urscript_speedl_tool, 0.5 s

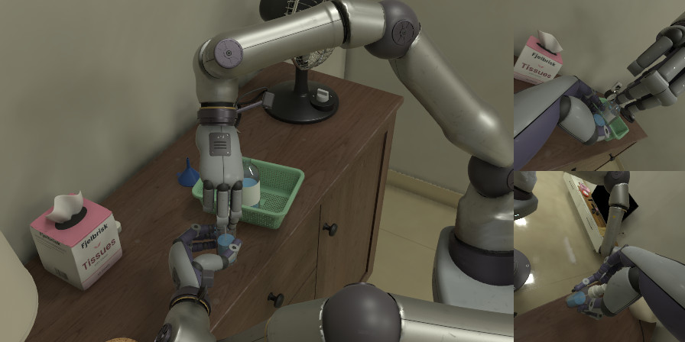R -67 715 768, -10 99 -1, 11 0 -99, 40, tips 16 24 137, 25 80 138, 6 80 137, -11 31 88. L -73 784 772, 62 20 76, 77 5 -64, 31, tips 17 -26 137, 24 -73 138, 5 -74 138, -14 -72 134. Camera 933, -1 63 77, 100 2 0

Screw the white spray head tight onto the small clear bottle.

speedl(in_tool([-0.002, -0.001, 0.012, -0.04, 0.18, -0.78]), a=5) # right
rq_move(160) # right
set_thumb([0.000, 0.000, 0.000]) # right
set_index([0.000, 0.000, 0.000]) # right
set_middle([0.000, 0.000, 0.000]) # right
set_ring([0.000, 0.000, 0.000]) # right
speedl(in_tool([0.000, 0.000, 0.000, 0.00, 0.00, 0.00]), a=5) # left
rq_move(216) # left
set_thumb([0.000, 0.000, 0.000]) # left
set_index([0.000, 0.000, 0.000]) # left
set_middle([0.000, 0.000, 0.000]) # left
set_ring([0.000, 0.000, 0.000]) # left
